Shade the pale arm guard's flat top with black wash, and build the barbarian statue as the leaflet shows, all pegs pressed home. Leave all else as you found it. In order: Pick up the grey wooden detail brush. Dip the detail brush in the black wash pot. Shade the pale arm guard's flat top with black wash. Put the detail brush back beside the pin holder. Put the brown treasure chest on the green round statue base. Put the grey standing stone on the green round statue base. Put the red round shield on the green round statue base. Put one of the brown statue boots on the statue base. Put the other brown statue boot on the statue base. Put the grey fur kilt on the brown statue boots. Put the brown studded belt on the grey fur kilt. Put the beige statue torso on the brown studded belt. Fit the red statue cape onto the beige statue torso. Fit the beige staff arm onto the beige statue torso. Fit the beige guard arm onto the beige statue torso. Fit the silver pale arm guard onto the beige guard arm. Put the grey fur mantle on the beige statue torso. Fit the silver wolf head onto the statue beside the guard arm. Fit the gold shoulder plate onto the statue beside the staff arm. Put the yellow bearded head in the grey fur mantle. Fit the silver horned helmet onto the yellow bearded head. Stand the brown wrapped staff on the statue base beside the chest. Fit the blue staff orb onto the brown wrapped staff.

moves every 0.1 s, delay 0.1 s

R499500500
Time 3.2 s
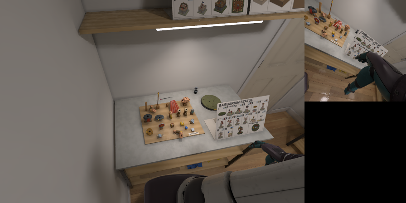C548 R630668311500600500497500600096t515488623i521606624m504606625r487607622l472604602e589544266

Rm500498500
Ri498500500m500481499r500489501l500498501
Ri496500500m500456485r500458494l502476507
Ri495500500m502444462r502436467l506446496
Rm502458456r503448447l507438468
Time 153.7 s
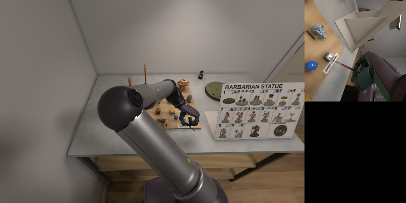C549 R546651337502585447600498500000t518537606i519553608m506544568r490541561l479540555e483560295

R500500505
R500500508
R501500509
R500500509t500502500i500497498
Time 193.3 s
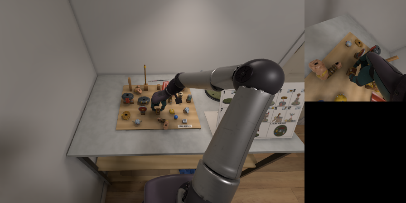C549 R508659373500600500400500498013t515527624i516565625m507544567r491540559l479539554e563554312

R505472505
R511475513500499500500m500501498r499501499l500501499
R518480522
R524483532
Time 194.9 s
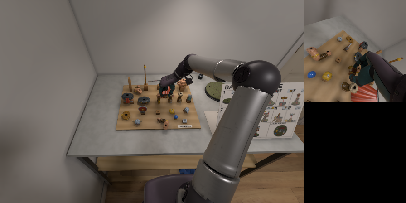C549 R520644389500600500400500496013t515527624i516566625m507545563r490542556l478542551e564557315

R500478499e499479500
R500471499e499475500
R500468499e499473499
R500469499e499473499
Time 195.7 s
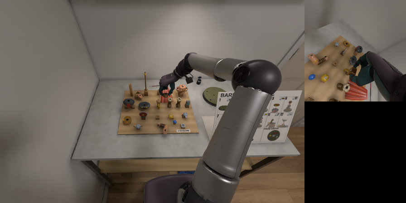C549 R522640391500600500400500496013t515527624i516566625m507545563r490542556l478542551e566552316

R500473499e500474501
R500472499e500474501
R500472499t503520494i502482494r500501500e500474500
R500473499e500474500
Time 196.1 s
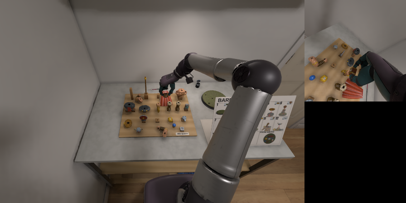C549 R520639389500600500400500496013t515527624i516566625m507545563r490542556l478542551e565552315

R500473499e500474501
R500475499e500474501
R500479499e501476503
R501486499e501482503
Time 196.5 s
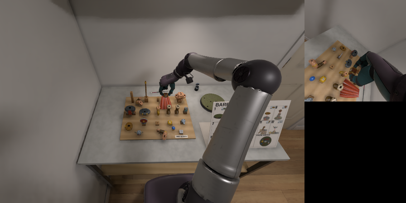C548 R519638389500600500400500496013t516527624i515566625m507545563r490543556l478542551e564551315

Re501491502
hold
R500498499
hold
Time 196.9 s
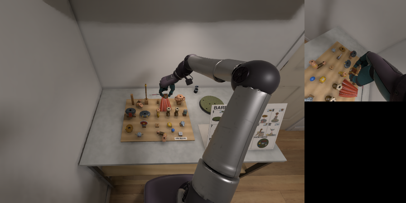C548 R520644391500600500400500496013t516527624i515566625m507545563r490543556l478542551e565557317

hold
hold
hold
B500495500
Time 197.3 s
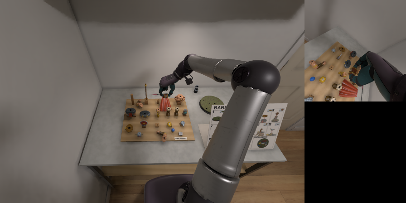C548 R520644391500600500400500496013t516527624i515566625m507545563r490543556l478542551e565556317

B500485500
B500473500
B499462500
Rt501520494 B499453501
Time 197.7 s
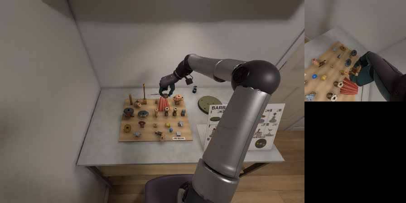C549 R526642390500600500400500495013t516527624i515566625m507545563r490543556l478542551e574554316

B499445501
B500440500
B500436500
B499434501
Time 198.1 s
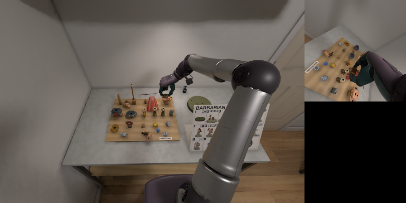C548 R526643392500600500400500496013t516527624i515566625m507545563r490543556l478542551e574555318

B499433501
B499436500
B500440500
B500447500
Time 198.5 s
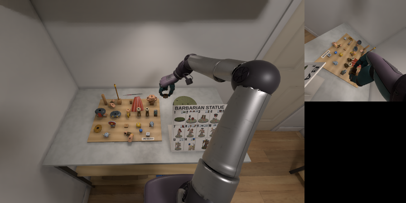C549 R527646388499600500400499494013t516527624i515566625m507545563r490543556l478542551e572559315

B500454501
B499464500
R498499498 B499474500
B500486500
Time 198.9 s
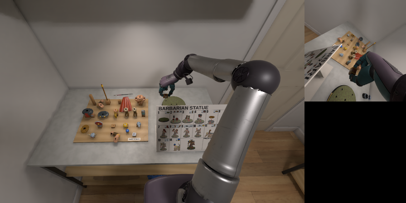C549 R524644390499600500400499496013t516527624i515566625m507545563r490543556l478542551e568557316

hold
R498500499500500499500
hold
Rt500520494i503481494
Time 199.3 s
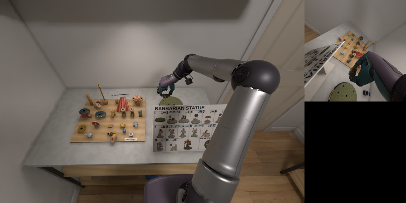C548 R524640395500600500400500494013t516527624i515566625m507545563r490543556l478542551e569552321

hold
hold
R500499499
hold
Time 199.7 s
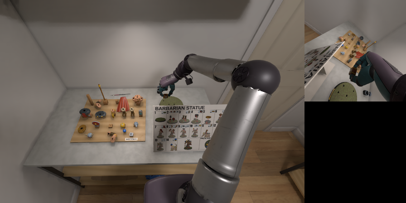C548 R525640395500600500400500495013t515527624i515566625m507545563r490543556l478542551e570552321

hold
R505498503
R510497509
R520497521
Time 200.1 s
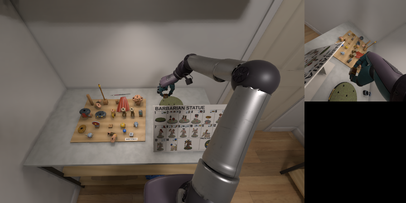C548 R526639396500600500400500495013t515527624i515566625m507545563r490543556l478542551e570553322

R529502531
R533518535
R531537532
R521554522
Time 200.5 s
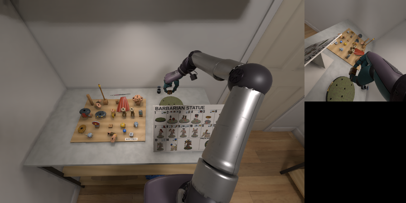C548 R534642406500600500400500495013t515527624i515566625m507545563r490543556l478542551e573562330

R512565512
R505570504
R502571500
R500568499501499500500
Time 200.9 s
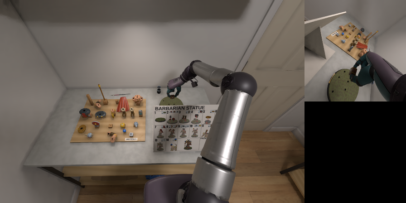C548 R538664410500600499400500494013t514527624i515566625m507545563r490543556l478542551e575575337

R500562499
R500549499
R500536498
R500522499
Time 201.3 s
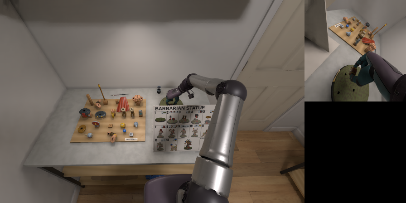C548 R538684410500600500400500494013t514527624i515566625m507545563r490543556l478542551e576586342

R500513498
hold
hold
Rt503520494
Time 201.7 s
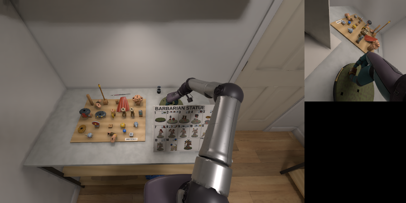C548 R538688410500600500400500494013t514527624i515566625m507545563r490543556l478542551e576588342

hold
hold
hold
hold
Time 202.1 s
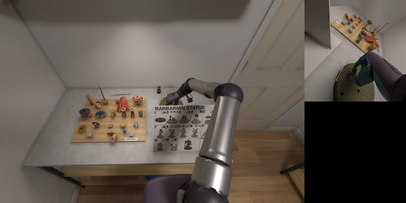C548 R538688410500600500400500494013t515527624i515566625m507545563r490543556l478542551e576588342

R499499499
hold
hold
hold
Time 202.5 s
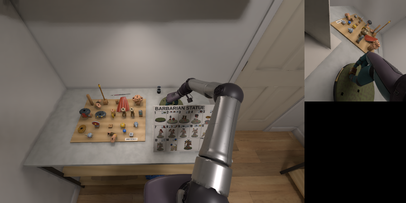C548 R538688410500600500400500494013t515527624i515566625m507545563r490543556l478542551e576588342

R500501499500500501500
R500502500
R501503500499500501500
R501503500
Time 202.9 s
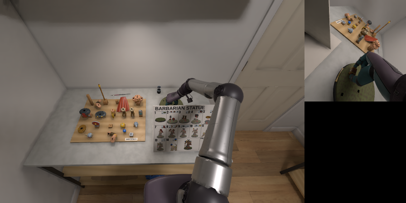C548 R538689410499600500400499494013t515527624i515566625m507545563r490543556l478542551e576589343

R500503499
R500502499
R500502499
hold
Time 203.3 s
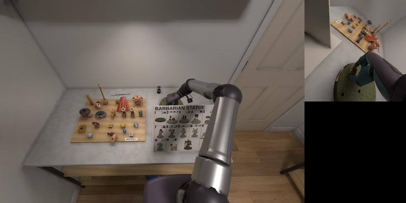C548 R538690410499600499400499494013t515527624i515566625m507545563r490543556l478542551e576590343

R500502499
R500502499
R500502499
R500504499
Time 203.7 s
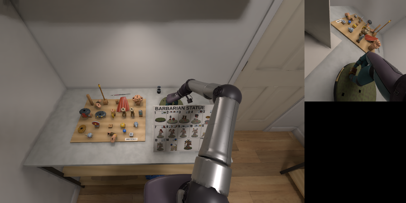C548 R538691410499600499400499494013t515527624i515566625m507545563r490543556l478542551e576591343

R500506499
R500499499
hold
hold
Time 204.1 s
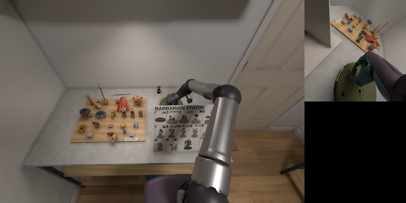C548 R538691411499600499400499494013t516527624i515566625m507545563r490543556l478542551e576591344

hold
hold
hold
R500497498
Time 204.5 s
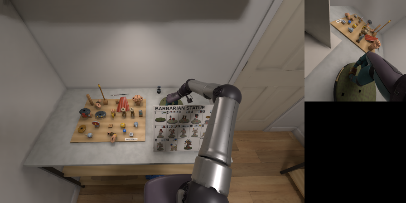C548 R538690410499600499400499494013t516527624i515566625m507545563r490543556l478542551e576591343

R500495498
R500494499t500520494
R500494499
hold
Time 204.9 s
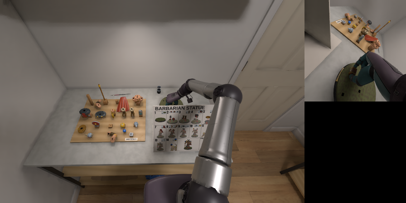C548 R538689410499600499400499494013t515527624i515566625m507545563r490543556l478542551e576590343

hold
hold
hold
R500500500
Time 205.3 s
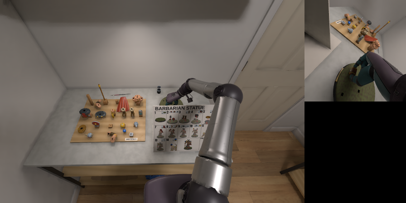C548 R538689410499600499400499494013t514527624i515566625m507545563r490543556l478542551e576589343

R500502500500501500500
R500503500
R500503499
R500502499t503520494
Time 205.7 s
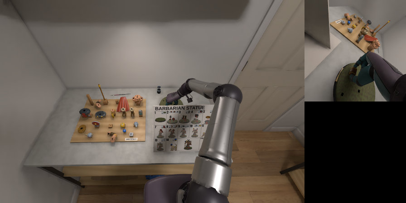C548 R538690410499600499400499494013t514527624i515566625m507545563r490543556l478542551e576590343

R500502499
R500502499
R500502499
R500502499
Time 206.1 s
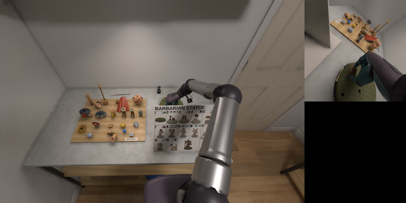C548 R538690410499600499400499494013t515527624i515566625m507545563r490543556l478542551e576591343

R500502499
R500504499
R500499499
hold
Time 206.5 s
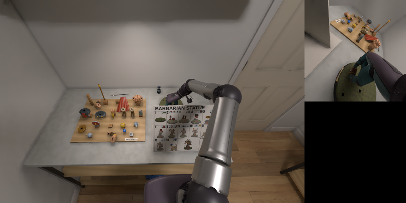C548 R538691410499600499400499495013t515527624i515566625m507545563r490543556l478542551e576591343

hold
hold
hold
hold
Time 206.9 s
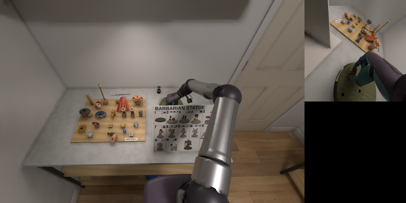C548 R538690410499600499400499494013t515527624i515566625m507545563r490543556l478542551e576591343

R500497499
R500495499
R500494499
R500494499
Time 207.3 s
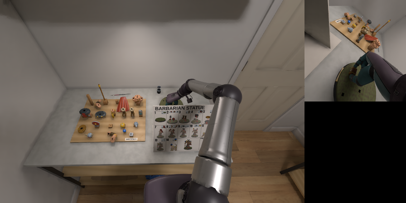C548 R538690410499600499400499494013t515527624i515566625m507545563r490543556l478542551e576590343

hold
hold
hold
hold
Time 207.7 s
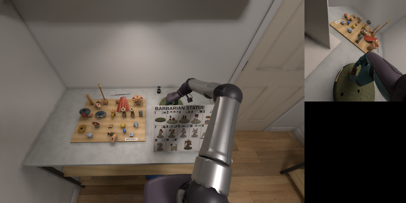C548 R538689410499600499400499494013t515527624i515566625m507545563r490543556l478542551e576589343

hold
R501500498
R502501498
R503502497500499501500
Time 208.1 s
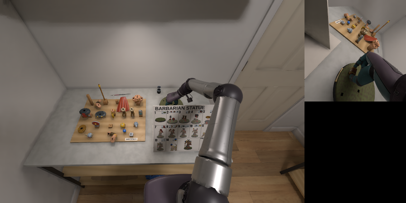C548 R538689410499600499400499494013t515527624i515566625m507545563r490543556l478542551e576589343

R502503498
R501503498
hold
R500502499
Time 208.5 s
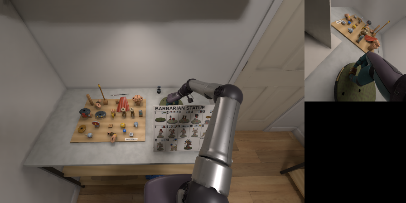C548 R539690410498600499400498494013t515527624i515566625m507545563r490543556l478542551e577591343

R500502499
R500502499
R500502499
R500502499
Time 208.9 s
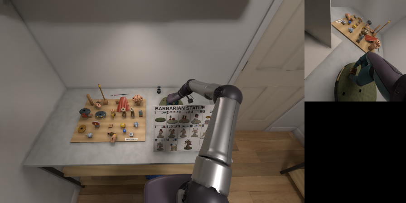C548 R539691410498600499400498494013t515527624i515566625m507545563r490543556l478542551e577591343

R500503499
R500504499
R500504499
R500504499
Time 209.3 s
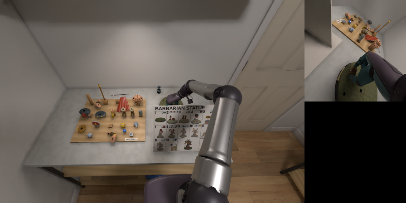C548 R539692410498600499400498494013t515527624i515566625m507545563r490543556l478542551e577592343

R500503499
R500503498
R500502499
R500502499
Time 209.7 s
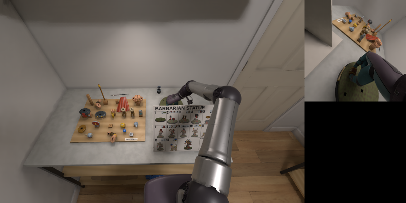C548 R539693410498600499400498494013t515527624i515566625m507545563r490543556l478542551e577593343

R500502499
hold
R500499499
hold
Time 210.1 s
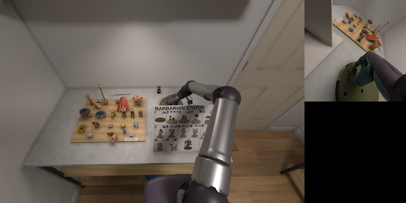C548 R539693410498600499400498494013t515527624i515566625m507545563r490543556l478542551e577593344

hold
hold
hold
hold
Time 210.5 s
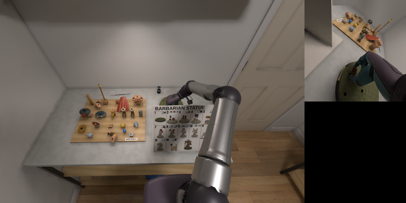C548 R539693410498600499400498494013t515527624i515566625m507545563r490543556l478542551e577593343

Rt501514496i502486496
Rt500504499i500496499
Rt500499500i500501500
Rt500497500i500503500
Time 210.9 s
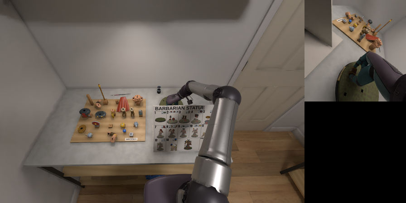C548 R539693410498600499400498494015t515526624i515567625m507545563r490543556l478542551e577593343

Rt500495500i500505500m500500501
Rt500493500i500507500m500499505r500500503l500500503
Rt500495500i500505500m500499506r500499504l501498505
Rt500498500i500502500m500500506r500498507l501497505
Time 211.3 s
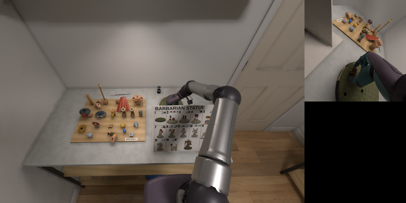C548 R539693410498600499400498494023t515521624i515573625m507545565r490543557l478542552e577593343

Rm499500506r500499504l501498504
Rm499499505r500500503l500500503
R500498499m500499504r500500502l500500502
R500493499m500500502l500500502
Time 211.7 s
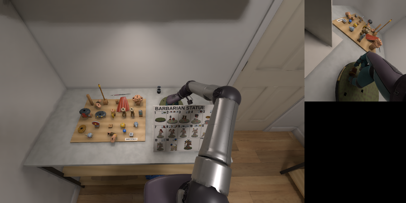C548 R539693410498600499400498494024t515520624i515574625m506543573r490542563l479540558e577593343

R500486498501501500500r500500502
R500475498501503500500m500500501r500499501
R500466499502507500500r500499501
R498458498502514500500r500499501
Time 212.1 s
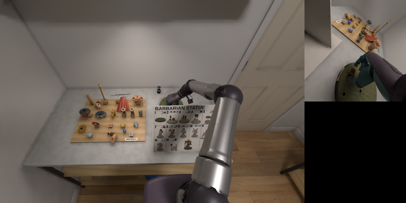C548 R539688410498600500400498495024t515520624i515574625m506544574r490541565l479539559e578587341

R495454498503519500500
R489453496503522499500
R483454496503523499500
R476457494503524499500
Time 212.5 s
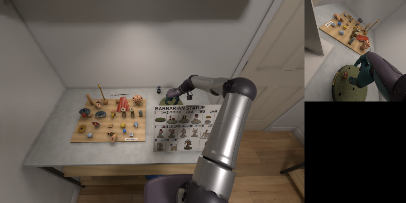C548 R536673409499600503401499517024t515520624i515574625m506543574r490540566l479539559e578571333

R470461494504524499500
R464466492504524498500
R461471492504524498500
R458476492503524498500
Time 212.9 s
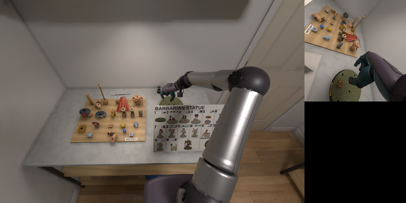C548 R526661408502600507410499543024t515520624i515574625m506543574r490540566l479539559e570556326

R455479492503524498500
R454481492503524497500
R454481491503523497500
R455481491503523497500
